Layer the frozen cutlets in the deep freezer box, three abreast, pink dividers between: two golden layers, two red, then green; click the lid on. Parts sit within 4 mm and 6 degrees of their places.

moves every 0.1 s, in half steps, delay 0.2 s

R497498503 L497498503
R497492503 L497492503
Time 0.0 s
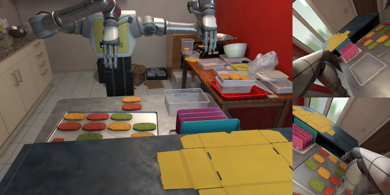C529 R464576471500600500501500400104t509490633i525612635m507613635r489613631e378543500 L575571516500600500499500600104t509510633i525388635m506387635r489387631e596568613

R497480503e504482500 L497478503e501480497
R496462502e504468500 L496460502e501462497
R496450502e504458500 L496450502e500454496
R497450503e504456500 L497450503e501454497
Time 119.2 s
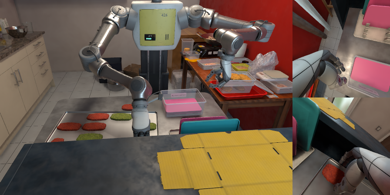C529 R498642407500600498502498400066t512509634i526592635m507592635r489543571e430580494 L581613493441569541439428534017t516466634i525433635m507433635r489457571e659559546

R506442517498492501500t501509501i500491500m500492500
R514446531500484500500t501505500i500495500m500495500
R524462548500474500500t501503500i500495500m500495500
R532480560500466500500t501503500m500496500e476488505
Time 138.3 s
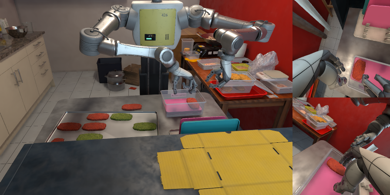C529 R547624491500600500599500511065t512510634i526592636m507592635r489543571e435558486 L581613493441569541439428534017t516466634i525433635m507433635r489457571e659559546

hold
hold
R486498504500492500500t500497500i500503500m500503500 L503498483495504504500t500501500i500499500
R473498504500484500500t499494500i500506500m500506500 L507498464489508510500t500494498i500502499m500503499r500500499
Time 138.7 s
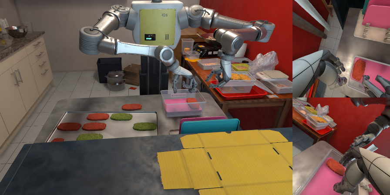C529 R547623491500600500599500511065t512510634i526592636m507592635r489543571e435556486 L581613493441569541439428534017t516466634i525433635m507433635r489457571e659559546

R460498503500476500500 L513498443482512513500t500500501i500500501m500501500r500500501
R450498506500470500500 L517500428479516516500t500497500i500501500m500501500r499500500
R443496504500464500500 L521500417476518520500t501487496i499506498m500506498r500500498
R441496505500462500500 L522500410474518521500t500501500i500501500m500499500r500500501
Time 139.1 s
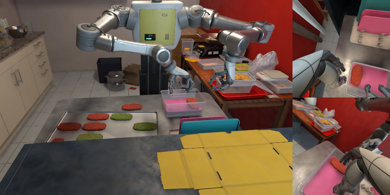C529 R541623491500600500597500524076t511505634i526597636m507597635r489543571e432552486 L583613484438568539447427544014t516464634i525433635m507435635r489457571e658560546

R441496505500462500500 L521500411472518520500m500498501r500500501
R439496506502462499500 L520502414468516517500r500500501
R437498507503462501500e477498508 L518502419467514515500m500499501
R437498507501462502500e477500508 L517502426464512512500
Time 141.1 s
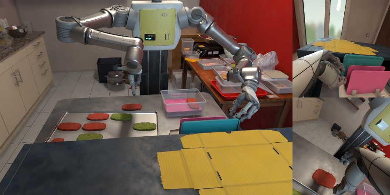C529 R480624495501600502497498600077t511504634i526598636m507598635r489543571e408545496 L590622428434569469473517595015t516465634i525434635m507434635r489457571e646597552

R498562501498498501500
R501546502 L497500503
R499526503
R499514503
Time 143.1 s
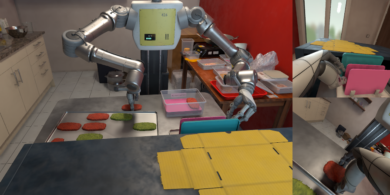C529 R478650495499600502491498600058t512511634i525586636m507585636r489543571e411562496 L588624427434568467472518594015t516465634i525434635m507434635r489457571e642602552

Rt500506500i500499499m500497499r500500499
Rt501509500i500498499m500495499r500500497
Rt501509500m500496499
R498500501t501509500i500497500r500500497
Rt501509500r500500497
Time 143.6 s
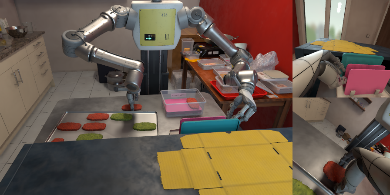C529 R478650495500600502491498600057t512510634i526583635m507583635r489543570e411562496 L588624427434568467472518594015t516465634i525434635m507434635r489457571e642602552

R497496503t501509500r500500497
R497478503t501509500r500500497e502482495
R501458502
R504440500500504500500t501508500i499496500m499495500r500501498
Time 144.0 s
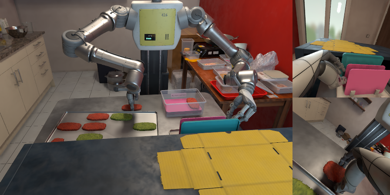C529 R478650495500600502491498600056t512511634i526583635m507583635r489543566e411562496 L588624427434568467472518594015t516465634i525434635m507434635r489457571e642602552

R509434500500508500500
R515438500500514500500
R523448498500520500500m500496499r500501499
R531458495500526500500
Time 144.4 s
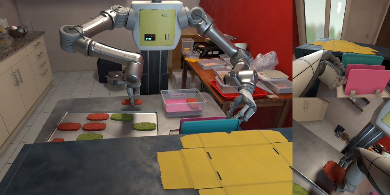C529 R479639495500600502494498600056t512511634i525583636m507583636r489544563e409555496 L588624427434568467472518594015t516465634i525434635m507434635r489457571e642602552

R535466495502530499500
R541468494502536499500e506484495
R545470492500538500500
R548472493500538500500
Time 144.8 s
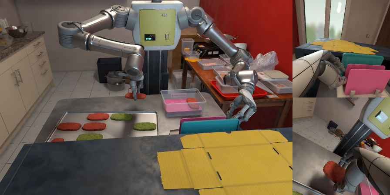C529 R485630494500600502512498599056t512511634i525583636m507583636r489545562e409551495 L588624427434568467472518594015t516465634i525434635m507434635r489457571e642602552

R548476495499538498500
R548478495499540498500
R549484497499540498500t500509500r500501499
R552488498499540498500t500509499
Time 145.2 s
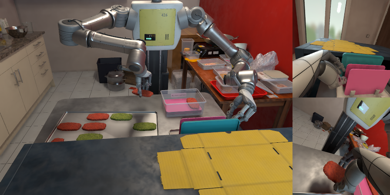C529 R495624492500600502538498592056t512511634i525583636m507583636r489545562e411548494 L588624427434568467472518594015t516465634i525434635m507434635r489457571e642602552

R552492498499538498500t500509499e516498492
R553496500499538498500t500508499e518498492
R553502500499540498500t500508500e516500492
R555502501499540498500t500508500e520498491
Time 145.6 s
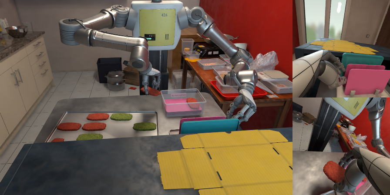C529 R506622491501600502563498578056t512511634i525583636m507583636r489546562e413547493 L588624427434568467472518594015t516465634i525434635m507434635r489457571e642602552

R555502501499540498500t500509500
R554502502499538498500t500509500
R553504500497540499500t500509499
R555502499497540499500t500508499
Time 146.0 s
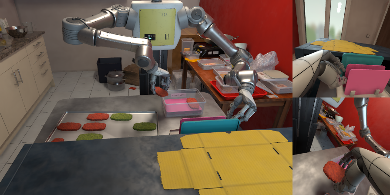C529 R518622490501600502582498557056t512511634i525583636m507583636r489546562e417546491 L588624427434568467472518594015t516465634i525434635m507434635r489457571e642601552

R554502502499538498500t500508499m500495498
R549502502499534498500t500508500
R541502503497530499500t500509500
R530500504497524499500t500509500
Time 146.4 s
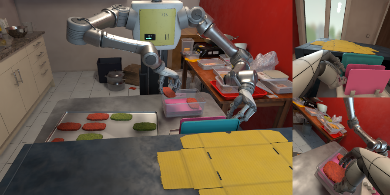C529 R529623490501600502595498531056t512511634i525583636m507583636r489546562e422546489 L588624427434568467472518594015t516465634i525434635m507434635r489457571e642602552

R521500503499518498500t500509499m500496499
R512500503499510498500t499509499
R505500502t499509499
R501500502497502499500t499509500
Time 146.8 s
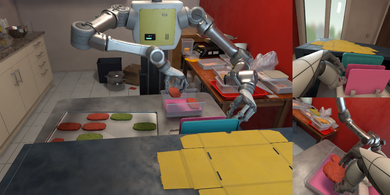C529 R537623490502600501599498514056t512511634i525583636m507583635r489546562e426552488 L588624427434568467472518594015t516465634i525434635m507434635r489457571e642602552

Rt499508500
Rt499509500
Rt499509499
R497500503t499509499
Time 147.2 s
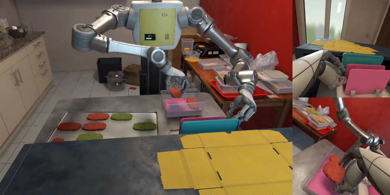C529 R538624490502600500599498511056t512511634i525583636m507583635r489546562e426553488 L588624427434568467472518594015t516465634i525434635m507434635r489457571e642602552

R497516503t499509499
R497536503t499509500
R495552504t499508500e508534503
R497558503t499509500e506534504
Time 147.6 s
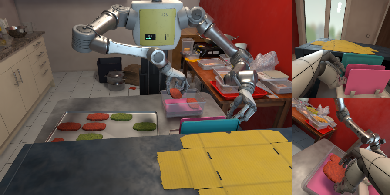C529 R538625490502600500599498511056t512511634i525583636m507583635r489546562e426554488 L588624427434568467472518594015t516465634i525434635m507434635r489457571e642602552

R497552503t499509499e509536505
R497540503t499509499
R499530503t499509499
R499520503t499509500
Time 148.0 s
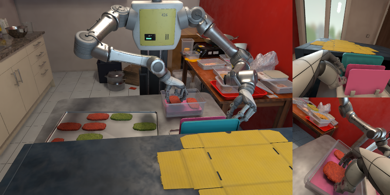C529 R538637490502600500599498511056t512511634i525583636m507583635r489546562e427562489 L588624427434568467472518594015t516465634i525434635m507434635r489457571e642602552

R497510503t499508500
R496502502t499509500
Rt499509499
Rt499509499
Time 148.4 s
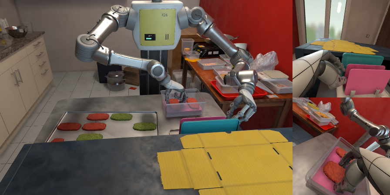C529 R538641490502600500599498511056t512511634i525583636m507583635r489546562e428566490 L588624427434568467472518594015t516465634i525434635m507434635r489457571e642602552

Rt499506500i500498500m500497500
Rt500502500i500499500m500499500
R499498503501500502500t500499500i500501500m500500499
R499498503500500504500m500501500
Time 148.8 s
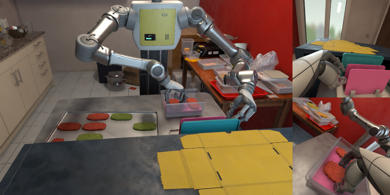C529 R538641490502600500599498511056t512511634i525583636m507583635r489546562e428566490 L588624427434568467472518594015t516465634i525434635m507434635r489457571e642602552

R499496503498500505500t500499500i500501500m500501500
Ri500501500m500501500
R499498503501500502500t500497500i500503500m500503500
Ri500507500m500507500r500499504
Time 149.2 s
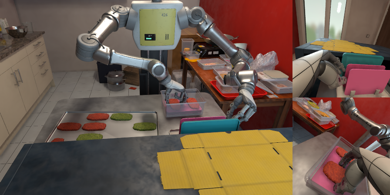C529 R538641490499600500599501511059t512509634i525585636m507584635r489546562e429565489 L588624427434568467472518594015t516465634i525434635m507434635r489457571e642602552

Rt500499500r500499506
R499498503499500503500t501503500i500497500m500497500r500498509
R502492504498500514500t501507500i500491500m500491500
R506488504496500530500t502510500i500489500m500489500
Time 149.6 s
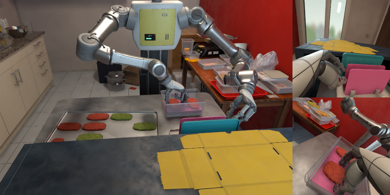C529 R538641490499600500599501511067t511507634i525591636m507591635r489545567e430565489 L588624427434568467472518594015t516465634i525434635m507434635r489457571e642602552

R508488503495500537500t502511500i500495500m500496500
R506488504495500537500t500501500
R497492503496498530500t500503499i500496499m500497499r500500499
R490494502496498520500t500500501i500498500m500498500r500499500
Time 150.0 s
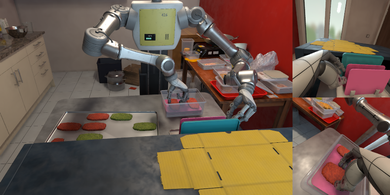C529 R538639490478598498597522511046t513519634i525580636m507580635r489544571e440558485 L588624427434568467472518594015t516465634i525434635m507434635r489457571e642602552

R485498500498500510500t501504500i500499500
R485500500t500501500
R487500500t500505499i500498499m500498499r500501499
R489500501t500506499i500496499m500497499r500500497
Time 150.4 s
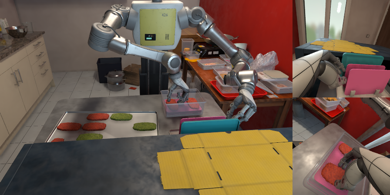C529 R536639490466594496593534511043t514520634i525578636m507579635r489543571e448552484 L588624427434568467472518594015t516465634i525434635m507434635r489457571e642602552

R492500502t500506499m500497499r500500497
R492498502t500504500m500498500r500500497
Rt500498501i500503501m500502501r500500502
Rm500503501r500500503
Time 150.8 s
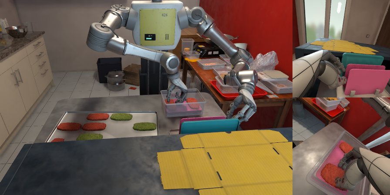C529 R535639489466594496593534511033t515526633i526575635m507576634r489543568e446552484 L588624427434568467472518594015t516465634i525434635m507434635r489457571e642602552

hold
Ri500501500
R501496502t500498500i500501500m500501500
R513484505499500498500t499495500i500505500m500504500
R525470506499500494500t499492500i500508500m500508500
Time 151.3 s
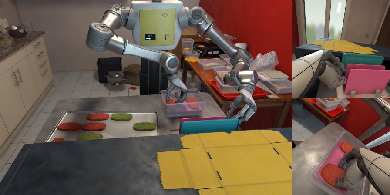C529 R534639489466594496593534511038t514524634i526578636m507578635r489543571e446552484 L588624427434568467472518594015t516465634i525434635m507434635r489457571e642602552

R528462507503500483500t498490500i500510500m500510500
R522464505504500472500t498489500i500510500m500511500
R515468504504500465500t498489500i500510500m500510500
R507468501503502463500i500508500m500508500
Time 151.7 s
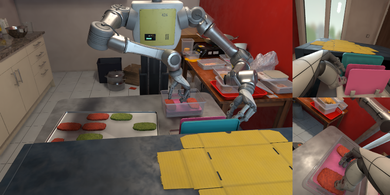C529 R539634490471596497595529511055t513516634i526587636m507587635r489543571e446551484 L588624427434568467472518594015t516465634i525434635m507434635r489457571e642602552

R481472493503512468500m500504500
R453478484503524477500
R426484479500534487500
R412488477499538494500
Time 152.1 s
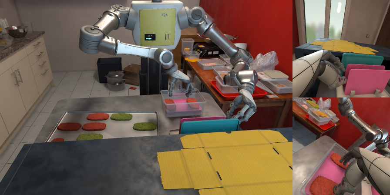C529 R542628490492600499599508510075t511505634i526597636m507597635r489543571e433556486 L588624427434568467472518594015t516465634i525434635m507434635r489457571e642602552

R405492476499538498500e409506542
R406492473500538500500
R408492472501540502500
R408494472501540502500
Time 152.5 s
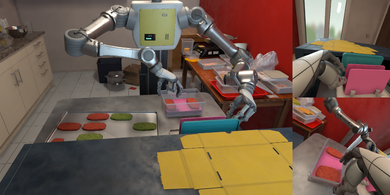C529 R525625485501600500599499483077t511505634i526598636m507597635r489543571e413560495 L588624427434568467472518594015t516465634i525434635m507434635r489457571e642602552

R408496472498538501500
R408500472498538501500
R409504469498538501500
R412506468500538500500
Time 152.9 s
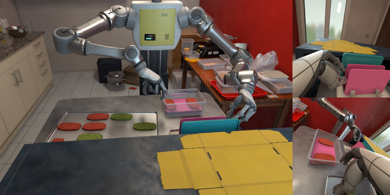C529 R506624478501600500590499456077t511505634i526598636m507597635r489543571e396561505 L588624427434568467472518594015t516465634i525434635m507434635r489457571e642602552

R413510465500538500500
R413512463500540500500
R413514465498540501500e466496540
R413514465498538501500e470492536
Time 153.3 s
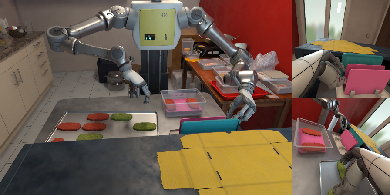C529 R487625471501600499574499433077t511505634i526598636m507597635r489543571e384561517 L588624427434568467472518594015t516465634i525434635m507434635r489457571e642602552

R413514465498538501500e476496533
R413512463498538501500e479502532
R414514462500538500500
R415514464500538500500
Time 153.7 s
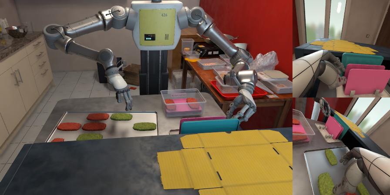C529 R469628463501600499553498415077t511505634i526598636m507597635r489543571e377560526 L588624427434568467472518594015t516465634i525434635m507434635r489457571e642602552

R413512463498540501500
R415514464498540501500
R421516468498536501500
R433518474498530501500
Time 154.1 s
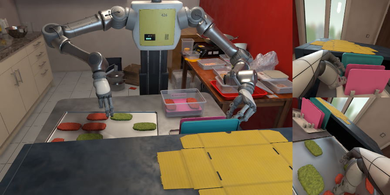C529 R451631455501600499527498404077t511505634i526598636m507597635r489543571e373560532 L588624427434568467472518594015t516465634i525434635m507434635r489457571e642602552

R454524482498520501500
R476530491501512502500
R492524497
R498514501
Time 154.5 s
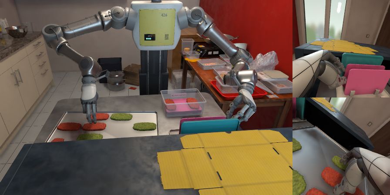C529 R438635449501600498507498400077t511505634i526598636m507597635r489543571e372562535 L588624427434568467472518594015t516465634i525434635m507434635r489457571e642602552

R501504502498500501500
Re502496495
hold
hold
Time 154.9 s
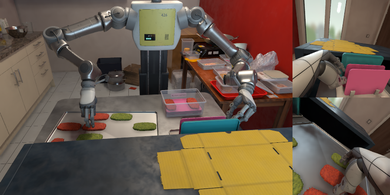C529 R436639448500600498503498400077t511505634i526598636m507597635r489543571e373565535 L588624427434568467472518594015t516465634i525434635m507434635r489457571e642602552

R502516504500498500500t500501500m500498500
R504532505t501504500i500497500m500495500
R503538503m500495500
R501532502t501504500i500496500m500495500
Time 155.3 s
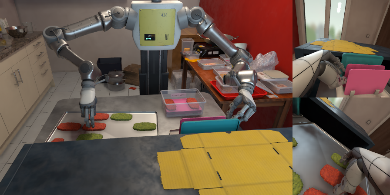C529 R436640448500600498504498400076t511505634i526598636m507597635r489543571e373565535 L588624427434568467472518594015t516465634i525434635m507434635r489457571e642602552

R502524504t501504500i500496500m500495500
R500516504i500496500m500495500
R501510502t501504500i500496500m500495500
R501504502t501504500i500496500m500495500
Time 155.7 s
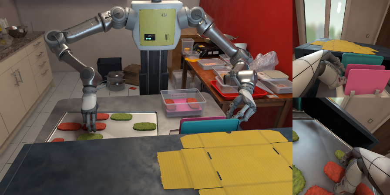C529 R436648449500600498504498400066t512510634i526593636m507590635r489543571e374570535 L588624427434568467472518594015t516465634i525434635m507434635r489457571e642602552

Ri500496500m500501500
Rt501505500i500495500
Rt500499500i500495500
Ri500495500
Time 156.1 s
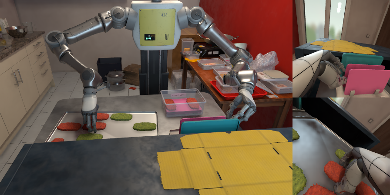C529 R436649449500600498504498400059t512511634i526588636m507586635r489543571e374571535 L588624427434568467472518594015t516465634i525434635m507434635r489457571e642602552

Rt500505500i500499500m500498500
Rt501509499i500499499m500496499r500500497
hold
R501500502t501509500i499497500m500497500r500500497
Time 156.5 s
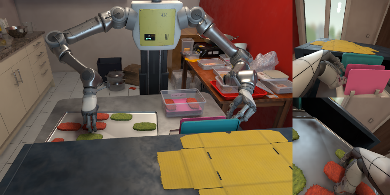C529 R436649449500600498504498400059t512511634i526584636m507588635r489543571e374571535 L588624427434568467472518594015t516465634i525434635m507434635r489457571e642602552

R500494500t501509500i499496500r500500497
R503478501497498499500t501509500m500497500r500500497
R503460503t500508499i500495499m500496499r500500497
R510444507499496498500t500508499r500501497
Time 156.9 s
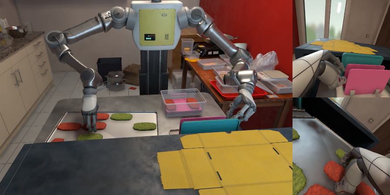C529 R436649449500600499504499400056t512513634i525585636m507586635r489543567e374571535 L588624427434568467472518594015t516465634i525434635m507434635r489457571e642602552

R516438510500492500500t500508500
R526442514500488500500
R537452518500484500500t500509500r500502499
R551464525500476500500e504478485
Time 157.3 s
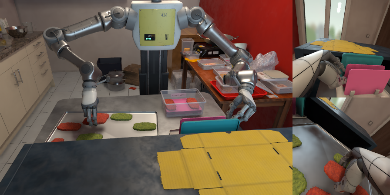C529 R438641449501600498506498400056t512513634i526585635m507585635r489544563e372565535 L588624427434568467472518594015t516465634i525434635m507434635r489457571e642602552

R562474529500470500500e509484481
R572478533500466500500e511490477
R579482538500464500500
R584482538500462500500
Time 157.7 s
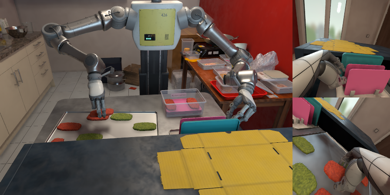C529 R446632453501600497520497402056t512513634i526585635m507585635r489546562e373560533 L588624427434568467472518594015t516465634i525434635m507434635r489457571e642602552

R585484540502460499500
R584482538502460499500
R582482539502462499500
R582482539500462500500
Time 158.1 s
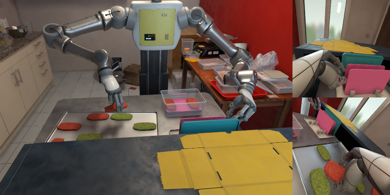C529 R465628461501600498549498413056t512513634i526585635m507585635r489546562e376560528 L588624427434568467472518594015t516465634i525434635m507434635r489457571e642602552

R584482538499462498500e534496455
R584484538499462498500e539490451
R584484538502462499500t500509499e543492449
R584486538502460499500t500509499e549498449
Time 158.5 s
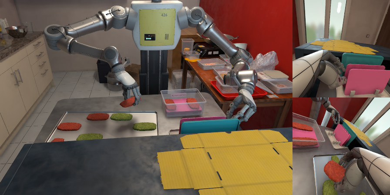C529 R482625469501600498571498430056t512513634i526585635m507585635r489546562e382560520 L588624427434568467472518594015t516465634i525434635m507434635r489457571e642602552

R583490537500460500500t500509499e553494447
R584492534500462500500t500508499
R586494533501462497500t500508499
R586498533501462497500t500509500
